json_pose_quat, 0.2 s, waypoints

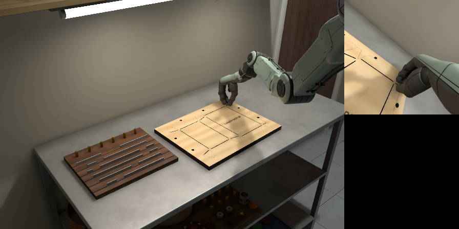R 727 -242 38, 0 -1 -100, 100 9 0, 4, tips 19 44 149, 30 67 150, 7 67 150, -13 52 67. Camera -299 771 798, 71 -49 -50, -57 -82 -1
{"arm": {"position": [0.727, -0.242, 0.038], "rotation": [0.003, 0.674, 0.739, -0.002], "gripper": 0.004, "thumb": [0.019, 0.044, 0.149], "index": [0.030, 0.067, 0.150], "middle": [0.007, 0.067, 0.150], "ring": [-0.013, 0.052, 0.067]}}

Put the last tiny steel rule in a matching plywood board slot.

{"arm": {"position": [0.726, -0.242, 0.038], "gripper": 0.016, "thumb": [0.019, 0.038, 0.149], "index": [0.031, 0.073, 0.150], "middle": [0.007, 0.072, 0.150], "ring": [-0.013, 0.050, 0.074]}}
